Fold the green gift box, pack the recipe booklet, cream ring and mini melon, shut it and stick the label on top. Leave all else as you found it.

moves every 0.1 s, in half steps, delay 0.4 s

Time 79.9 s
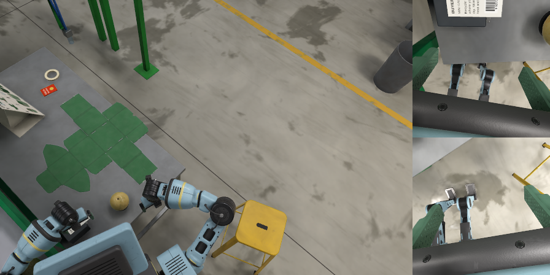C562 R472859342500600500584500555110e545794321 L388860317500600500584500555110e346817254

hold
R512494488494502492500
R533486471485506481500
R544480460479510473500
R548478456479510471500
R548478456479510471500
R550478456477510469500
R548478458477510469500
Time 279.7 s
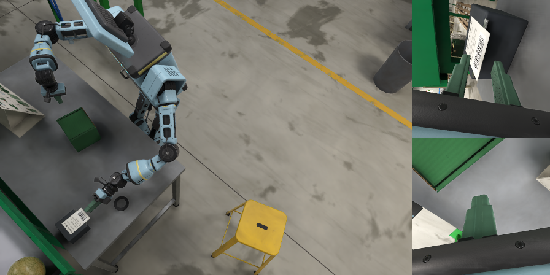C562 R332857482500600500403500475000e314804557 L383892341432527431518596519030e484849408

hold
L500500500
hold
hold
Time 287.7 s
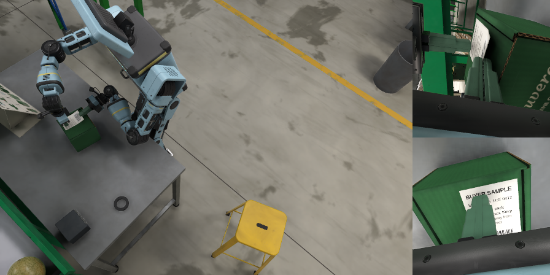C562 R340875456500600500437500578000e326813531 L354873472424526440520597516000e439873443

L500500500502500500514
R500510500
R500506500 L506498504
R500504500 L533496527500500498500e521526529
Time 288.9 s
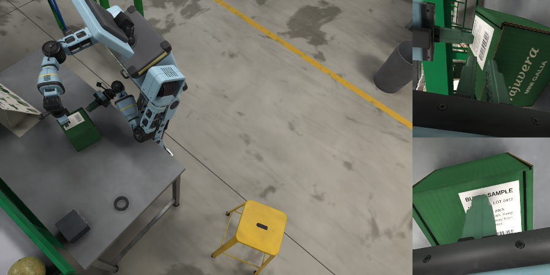C562 R340875456499600500437500578000e326813531 L364871480424526440520596517014e446881452

L494528496496500504500
L488516492498500502500
L484510487
L488504490
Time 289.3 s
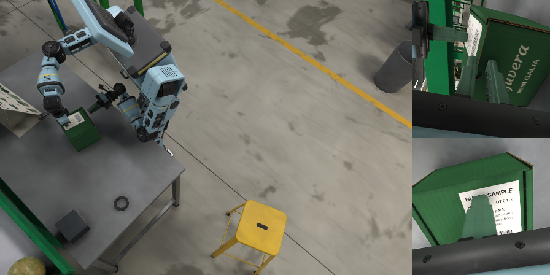C562 R340875456499600500437500578000e326813531 L365877480423520439516598513014e451883453

hold
hold
R514506513
R527506523e491496514
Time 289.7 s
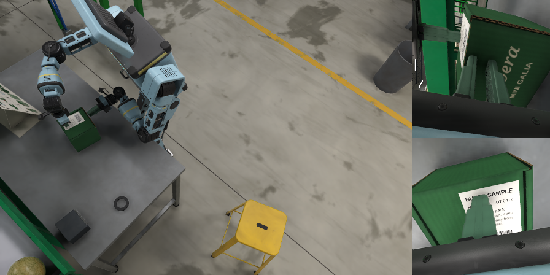C562 R340875456499600500437500578000e326813531 L363881479423517439513598511014e452883452

R537506529e489494516
R539506529
R537506529
R537506529 L498502498
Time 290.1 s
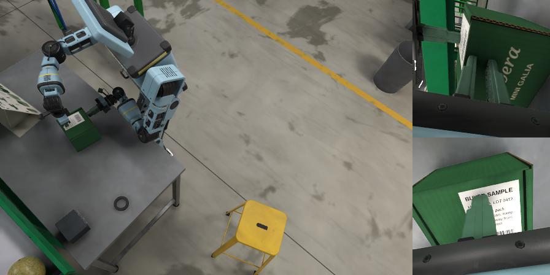C562 R340875456499600499437500578000e326813532 L362881478423517439513599511014e452883452

R537506529
R535506529
R537506529
R533504527502500498538
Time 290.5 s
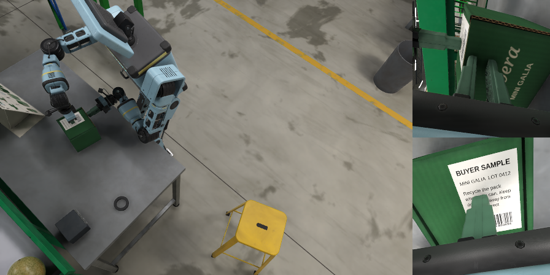C562 R347876462499600499437500578000e324812535 L362881478423517439513598511014e452883452

R519488515
R502474500
R490474490
R482488487e502486496
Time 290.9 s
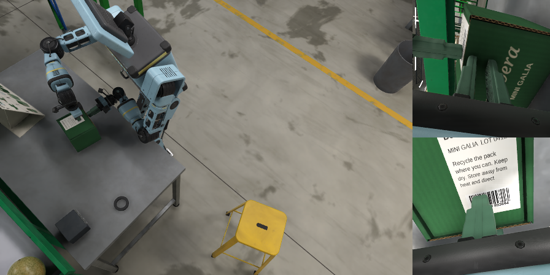C562 R354876467499600499437500578000e322813538 L362882478423517439513599511014e452883452

R459496468
R436496450
R430500445
R438500452
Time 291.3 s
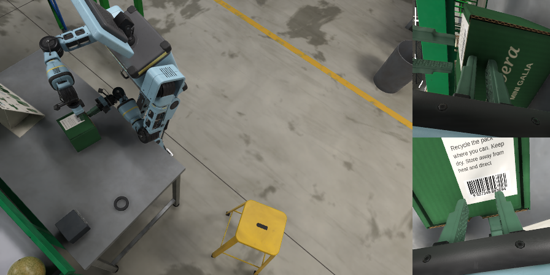C562 R356872469500600500437500578038e322812538 L362882478423517439513598511014e452883452

R461502469
R483508483
R494520494
R496526498
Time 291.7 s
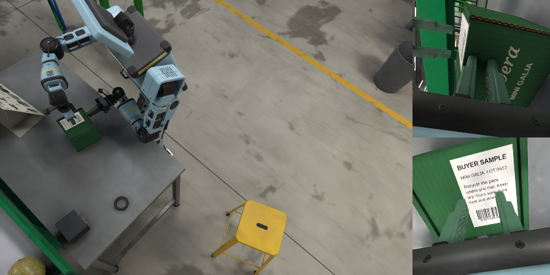C562 R345872460500600500437500578038e324811534 L362882478423517439514598511014e452883452

R498520500
R502508502
R514506513e494494508
R527506523
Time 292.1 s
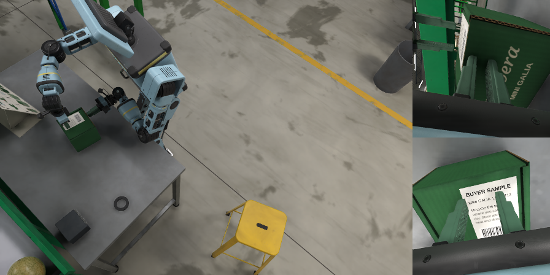C562 R340873456500600500437500578038e326812531 L362882478423517439514598511014e452882452

R537506529
R539506529
R537506529
R539506531
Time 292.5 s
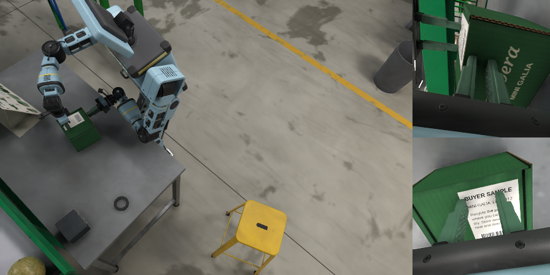C562 R340875456500600499438500578038e326813532 L362882478423517439514598511014e452883452

R539506531
R537506529
R537506529
R535506527
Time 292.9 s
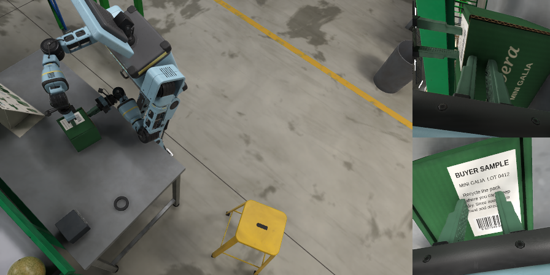C562 R346876461499600499438500578038e324813535 L362882479423517439514598511014e452883452

R523506519
hold
hold
hold
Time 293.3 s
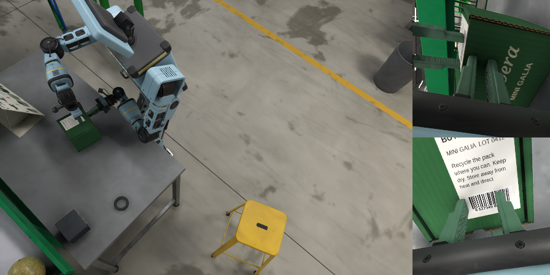C562 R355876468499600499438501578038e322813538 L362882479423517439514598511014e452883452

R498468502502496498500e498474500
R494432504502492500532 L502498496500500500540
R482430507500482500500 L527484487500500500540
R473456517502472500500 L553472478500500500540
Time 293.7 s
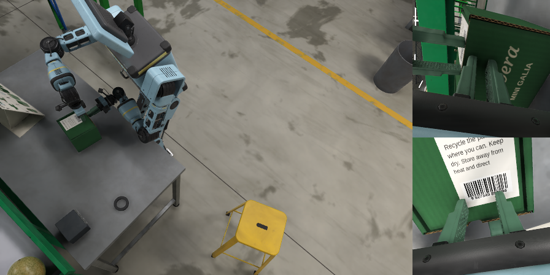C562 R357876470499600499438501578038e322814539 L362882478423517439514598511014e452883452

R467474523502466500500 L565468476502500500532e541494464
R465480525500464500500 L565466474e543494466
R461482527500462498500 L565464472e559500480
R461482527500462500500 L561468474e562504488
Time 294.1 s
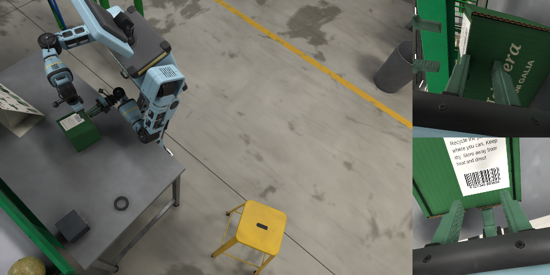C562 R357867471499600499434500575050e321807540 L363881478423517439514598511031e453883451

R463480525500462500500 L539480485e538500493
R463482525502462500500
R459482524502462500500
R461484525500462500500
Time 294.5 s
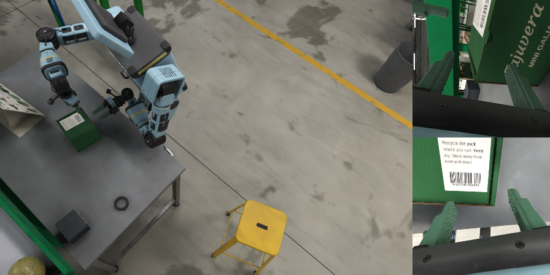C562 R348861477500600500415500553070e317805547 L379873471423518439514598512070e464882444

R463484527500462500500 L500500500
R463482527500462500500
R463482525500462500500
R461482525500462500500
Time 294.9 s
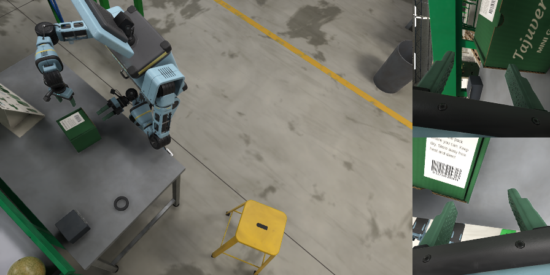C562 R340857482500600500404500527070e315803555 L383870470423518439514598512070e469882443

R461484525502462500500
R465484525502464500500e497488528
R479490515500478500500
hold
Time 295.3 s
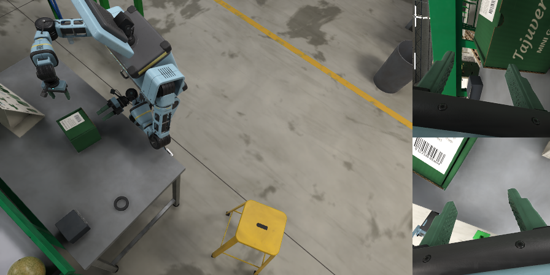C562 R332853487500600499400500498070e313802562 L383870470423518439514598512070e469882443

hold
R500500498500500500500
R500500500
hold
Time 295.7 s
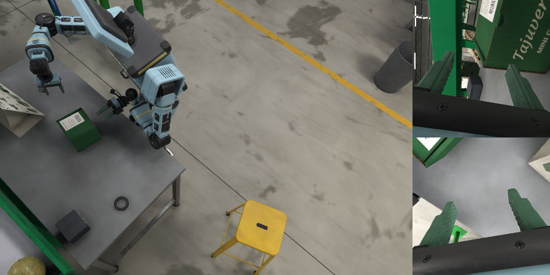C562 R325850492500600500403500475070e313800568 L383870470423518439514598512070e469882443

hold
hold
hold
hold
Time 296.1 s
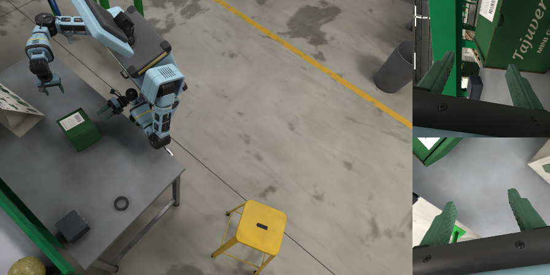C562 R325850492500600500403500474070e313800568 L383870470423518439514598512070e469882443

hold
hold
hold
hold
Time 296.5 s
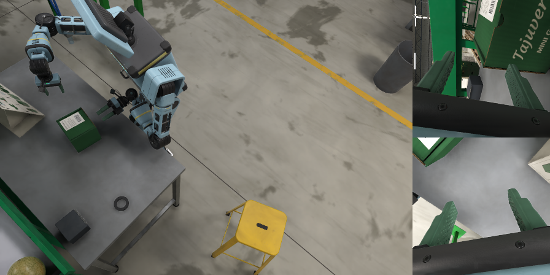C562 R325850492500600500403500474070e313800568 L383870470423518439514598512070e469882443

done
